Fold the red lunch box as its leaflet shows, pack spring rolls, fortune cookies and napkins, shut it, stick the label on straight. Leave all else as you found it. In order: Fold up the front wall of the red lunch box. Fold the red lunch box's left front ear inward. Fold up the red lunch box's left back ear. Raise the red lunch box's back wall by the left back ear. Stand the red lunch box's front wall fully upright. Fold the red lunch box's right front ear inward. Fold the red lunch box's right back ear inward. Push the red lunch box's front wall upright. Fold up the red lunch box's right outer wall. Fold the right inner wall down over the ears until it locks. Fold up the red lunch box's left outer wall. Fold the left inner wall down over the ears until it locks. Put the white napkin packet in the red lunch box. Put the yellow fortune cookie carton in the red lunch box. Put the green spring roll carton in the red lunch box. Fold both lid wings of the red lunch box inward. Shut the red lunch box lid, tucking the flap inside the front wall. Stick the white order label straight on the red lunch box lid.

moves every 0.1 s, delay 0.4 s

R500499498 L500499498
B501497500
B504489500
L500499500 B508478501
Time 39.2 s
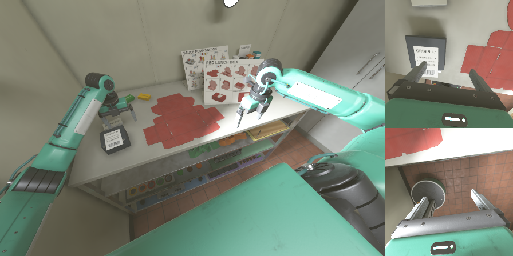C548 R563599351500600500591499541110e643564308 L414615364500600500591500542110e389597282 E475547

B512467502
B516458502
B519451502
L501499499 B521444502
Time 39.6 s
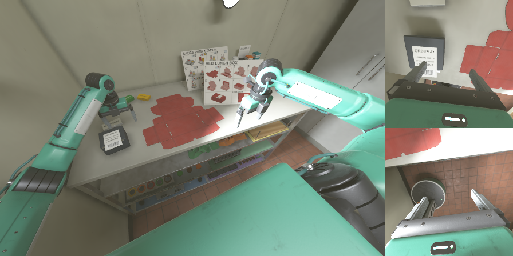C547 R564599351501600500591499541110e643564308 L415615364500600500591500542110e389597282 E475547

B522440503
B522439503
B522440503
B521442502
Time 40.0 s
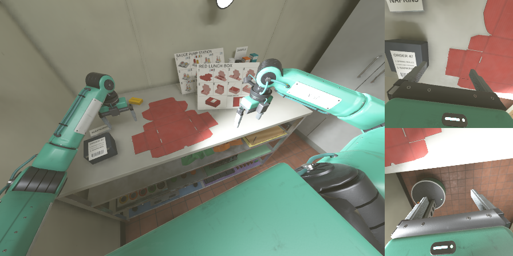C548 R563599351501600500591500541110e641564306 L414615364500600500591500542110e387597280 E475547

B520446502
B517453502
B514461502
B511471501
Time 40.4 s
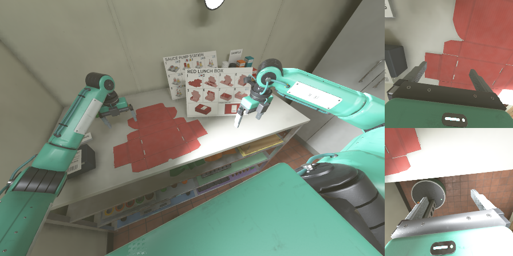C548 R563599351500600500591500541110e640564305 L414615364500600500591500542110e386597279 E475547

B507481501
B503492500
hold
hold
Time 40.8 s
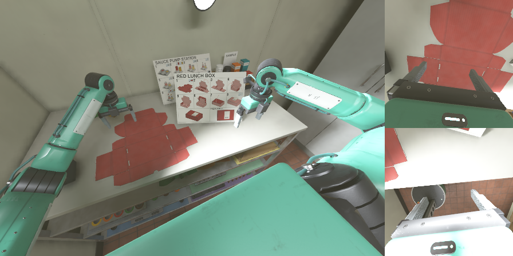C548 R563600350500600500591500541110e641564306 L413615363500600500591500542110e387597280 E475547

hold
hold
hold
hold
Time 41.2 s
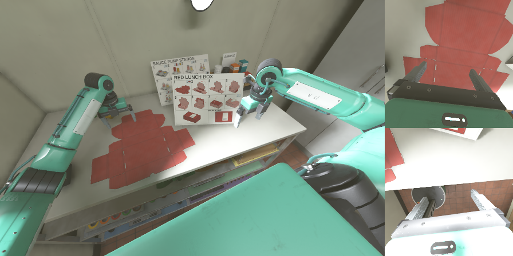C548 R563599350500600500591500541110e643564308 L414615363500600500591500542110e389597281 E475547

hold
hold
hold
E501500
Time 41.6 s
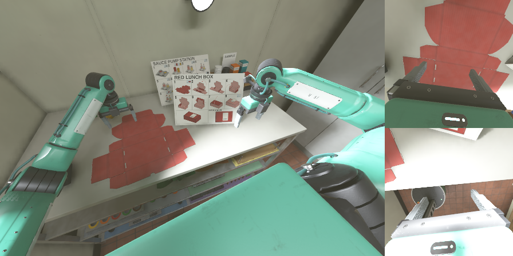C548 R563599351500600500591500541110e643564308 L414615364500600500591500542110e389597282 E475547

E517500
E545500
E575500
E593500
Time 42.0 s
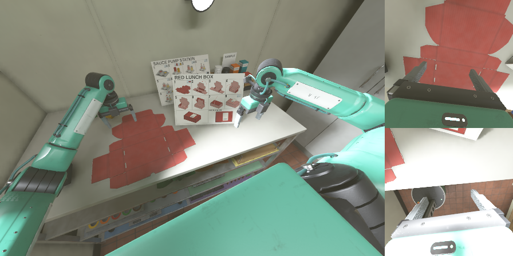C548 R563599351500600500591500541110e643564308 L414615364500600500591500542110e389597282 E475547

E590500
E565500
hold
hold
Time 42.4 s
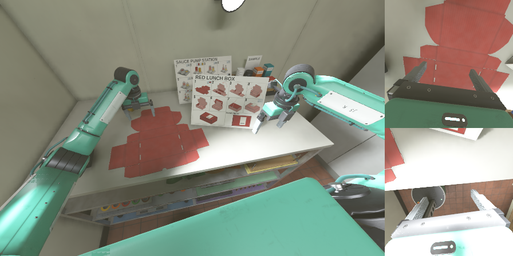C548 R586599336500600500598500521110e656564278 L443615379500600500597500523110e402597303 E487547

hold
hold
hold
hold
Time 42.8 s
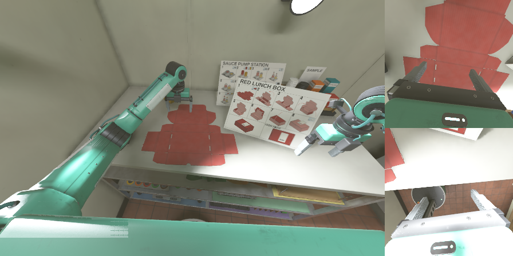C548 R612599309500600500600500494110e663564234 L485615389500600500600500496110e425597327 E503547

R491502502499500500500e496526517 L499501489500505500470e494500499
R481505507498500500500e492542534 L499504478500512500500e483500497
R469509514496500500500e487544550 L499508465499519500500e471497496
R459511518495500500500e483534559 L499511454499525499500e463491495
R452513521494500500500e480521562 L499512447498530499500e460482496
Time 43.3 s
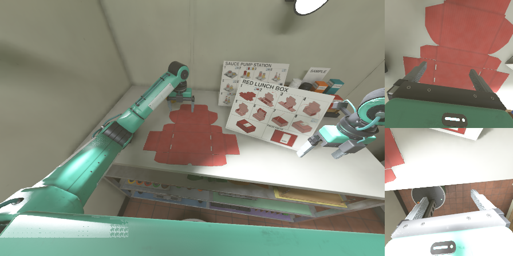C548 R612599308501600500600499493110e663564233 L486615389500600500600500494108e426597328 E503547

R449515521494500500500e478508560 L499512443498531499500e462474497
R449515521494499500500e477499557 L500513441498532499500e466469499
R448516521493499501500e475491556 L500513440498533499500e473473498
R448516522493500501500e473486554 L499513441498532499500e482490495
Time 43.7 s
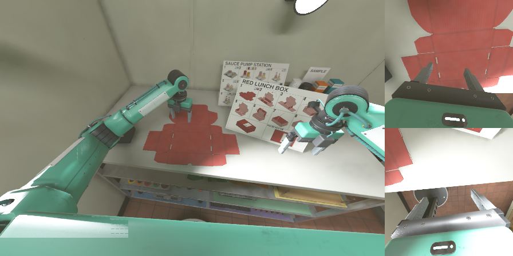C548 R598604315500600493600500493110e658580252 L487619372500600500593500463080e414595326 E503547

R448516523494500501500e470481552 L500513441498532499500e489504494
R448516522494500501500e468479549 L500513441498532499500
R449516522494500501500e461488547 L501513441498532499500
R449516522493500501500e457503542 L500513442498532499500
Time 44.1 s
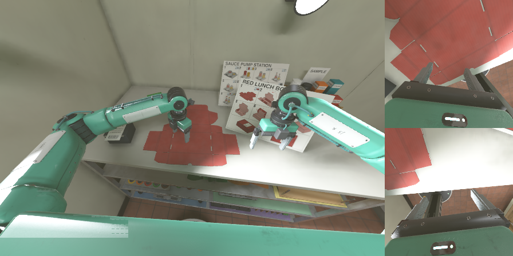C548 R576612325500598482600499494110e648581277 L487625347500600498565499424080e399584325 E503547

R449517522493500501500 L500515446498530499500
R449516522494500501500 L501522462498522499500
R448516522494500501500 L501528479499513499500
R448516522494500501500e447503529 L500527492
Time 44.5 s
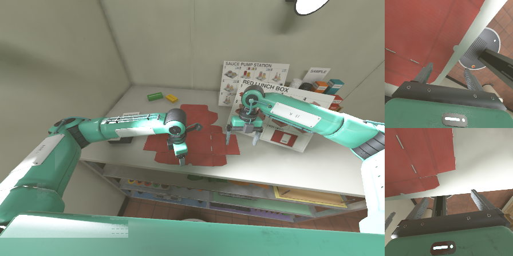C548 R551620337499596471600499494110e629574303 L488632319500600496517496401080e396588322 E503547

R449517522494500502500e447497526 L500522499500501500500
R450517523494500502500 L500517500
R454518521494500501500 L500511500
R468524513496500501500 L500505499
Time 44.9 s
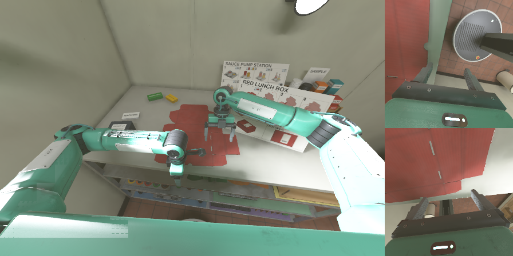C548 R529627347499592461600499495110e607577318 L488643309499600495495495400080e396594319 E503547

R483529506 L500503499
R495529502500501501500 L500503499499500500500
R499525500
R500518500
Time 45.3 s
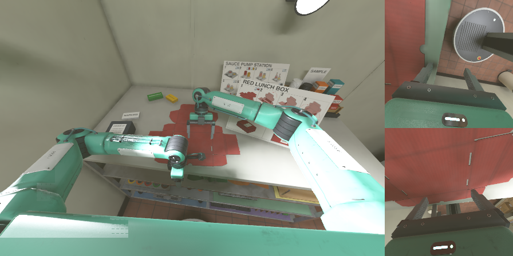C548 R512634356499589454600499495110e588578324 L488648309500600495494495400080e396596318 E503547

R501513499
R501506499
hold
hold
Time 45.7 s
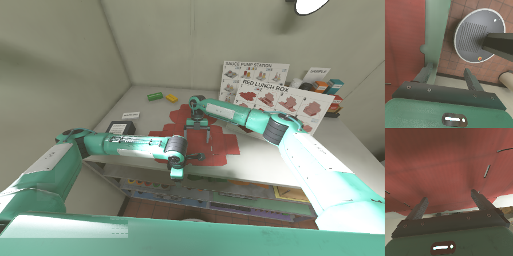C548 R509646357498588453600499494110e581584325 L488648309500600496494496400080e396596318 E503547

R501507499 L502501501
L503500503
L503500506
L502500507
L502500508
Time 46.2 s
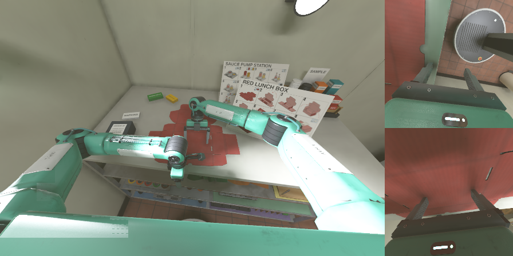C547 R509647358498588453600500494110e581585325 L488648310500600496494496400080e396596319 E503547

L502500508
L501500507
L501500507
R501508499 L501497507
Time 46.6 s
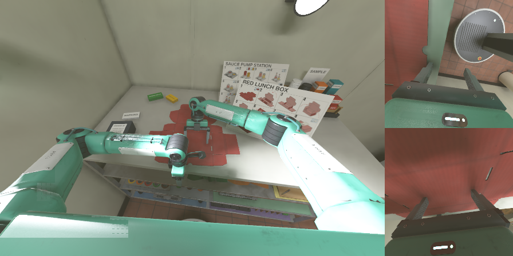C547 R509647358498588453600500494110e580585325 L489647312500600495494495400079e397596320 E503547

L501494506
L502491505
L502488505
L502485507
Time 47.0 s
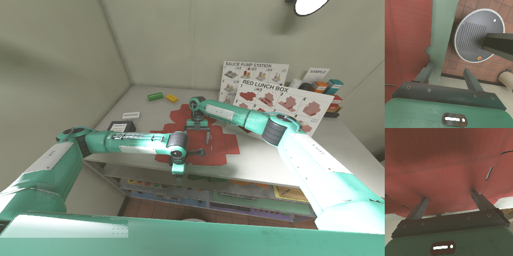C547 R509646359497589454600500494110e580585325 L489647314500600494494494400079e397595320 E503547

L502482510
L502480514
L502479518
L503483523503500500500
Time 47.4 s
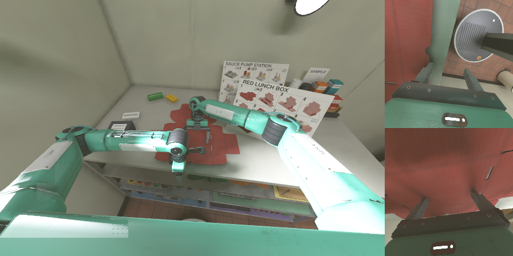C547 R509646359497589454600500494110e581585325 L489645314499600493494493400079e397594320 E503547

L503489527504500499500
L502497526507500499500
L501504526510500500500
L502509525511500500500
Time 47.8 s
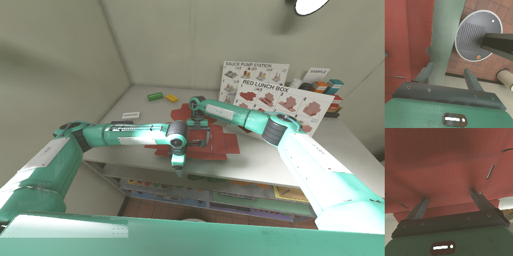C548 R509646359497589454600500494110e581585325 L489636320499600494494494400080e398589323 E503547

L502512523512500499500
L501512519510500499500
L501509512507500499500
L500500497
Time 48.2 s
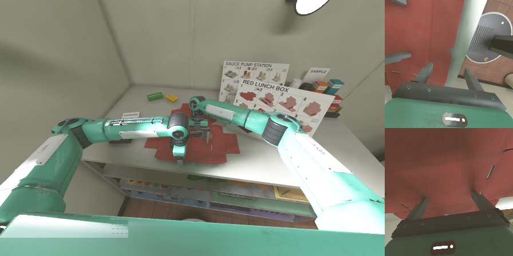C548 R509646358497589454600500494110e581585325 L490636330500600503494503400080e398587323 E503547

L499492481
L499489469e499498500
L497490462500498500500e499498500
L487488465500490499500e490501494
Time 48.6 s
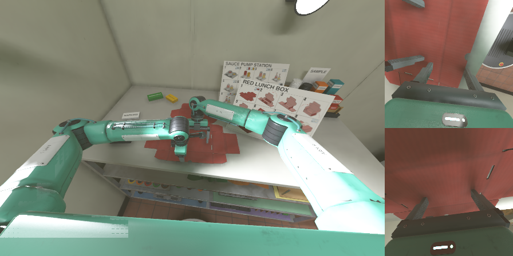C548 R509646358497589454600500494110e581585324 L490641338501599517494517402080e397589322 E503547

L476486472499480497500e478503487
L468486482499472495500
L465487490499468494500
L466492496499467493500
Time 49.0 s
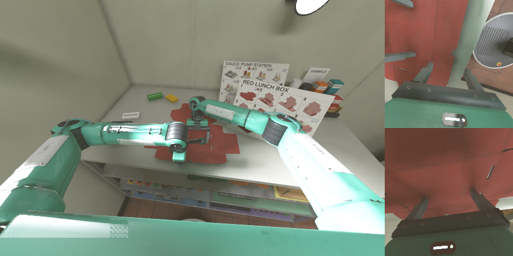C548 R509647358497589454600500494110e581585324 L489637326502598518496518402080e396588322 E503547

L468496500500466493500
L470500503500466493500
L471502505500467492500
L471504506500467491500
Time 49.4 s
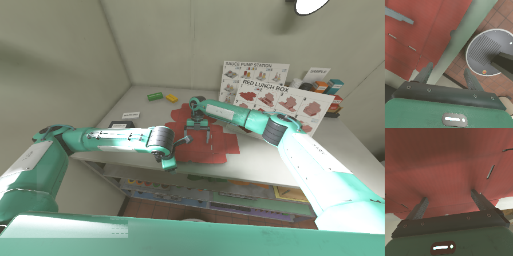C548 R509647359497589454600500494110e581585325 L477631318502598517534516407080e384589314 E503547

L470506508501467491500
L469510511501468490500e469490461
L470513514501471489500
L477511513501478492500
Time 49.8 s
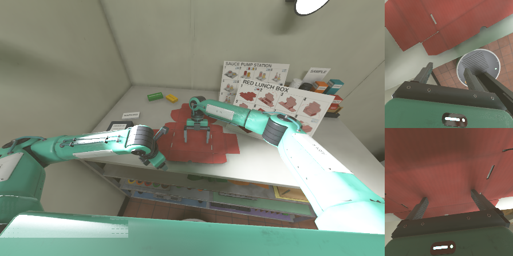C548 R509647359497589454600500494110e581585325 L463631319505598519577508436080e369589301 E503547

L484508509501485495500
L493504504501492497500
hold
L501499500
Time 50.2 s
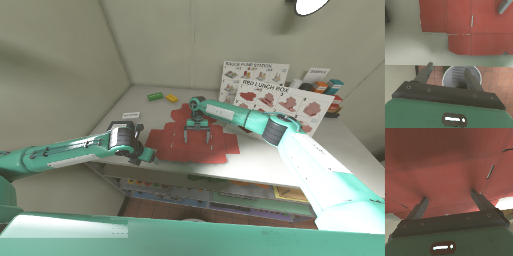C548 R509647359497589454600500494110e581585325 L450636325510597523598495479080e356586284 E503547

L501499500
hold
hold
L502499499
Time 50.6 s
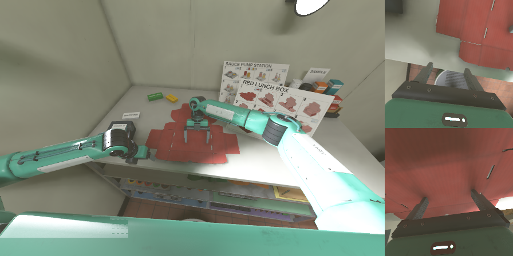C548 R509647359497589454600500494110e581585325 L445638327512596525599490493080e353584279 E503547

L502499498
hold
hold
hold
R501510495 L506499499500505502500
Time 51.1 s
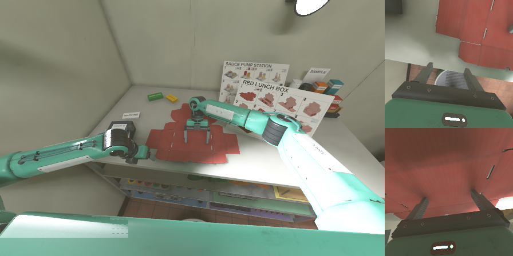C548 R509647359497589454600500494110e581585325 L445638327512596525599490493080e353584279 E503547

R501512495 L511498497500511504500
L518497496500518506500
L523497495499524507500
L527496495499527508500
L527496495500529509500
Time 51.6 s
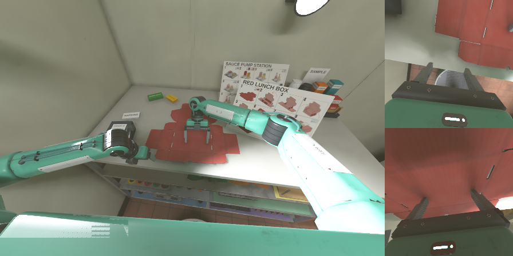C548 R509647359497589454600500494110e581585325 L446638327512596525599491490080e353585280 E503547

L528496494500530510500e528505535
L528496494500529510500e530501536
L528498493500529509500
L529500491500530508500
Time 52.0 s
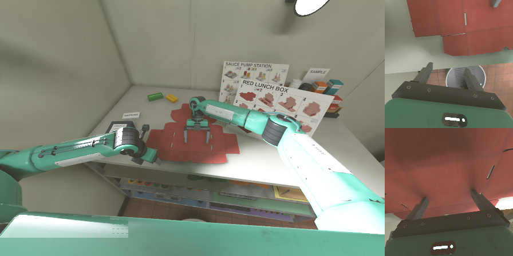C547 R509647359497589454600500494110e581585325 L455637325509597521591500458080e361589291 E503547

L530504488500530507500
L531507486500530507500
L531510484500530506500
L530512483500529505500
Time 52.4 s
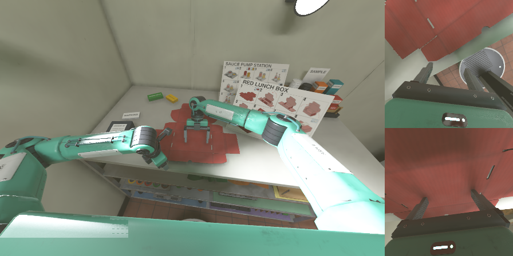C548 R509647359497589454600500494110e580585325 L467635322504598518562512423080e373590305 E503547

L526517487500524504500
L519521494500517503500
L510522499500509501500
L503518504500503500500
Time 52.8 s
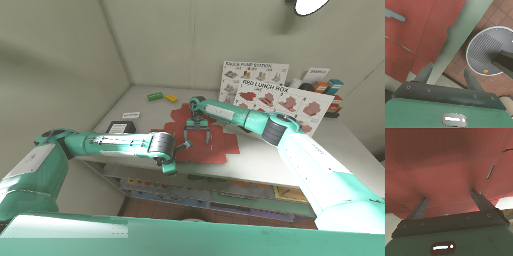C548 R509647359497589454600500494110e580585325 L482639315501599517514517402080e391594318 E503547

L501509507
L500501507
L501495507
L501491507
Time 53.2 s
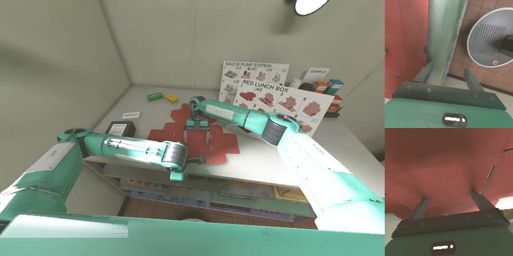C548 R509647359497589454600500494110e580585325 L488648313501599517492517402080e396597319 E503547

L501487509
L501486512e500487506
L502485517
L502484522
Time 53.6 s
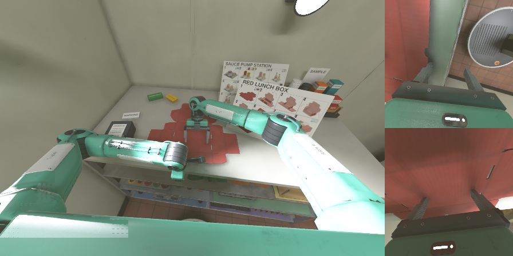C548 R509647359497589454600500494110e580585325 L489649316501599517492517402079e396597319 E503547

L503486526
L503490530
L503498531
L502500529
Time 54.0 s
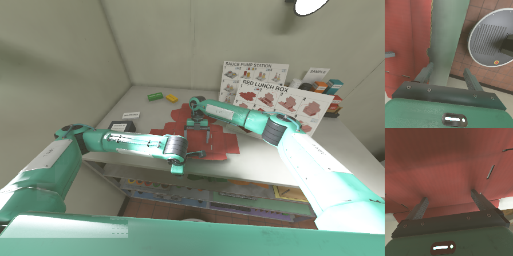C547 R509646360497589454600500494110e580585326 L489643319501599516492516402078e397592322 E503547

L502504526501500500500
L502509524502500500500
L501511519502500500500
L501510513502500500500
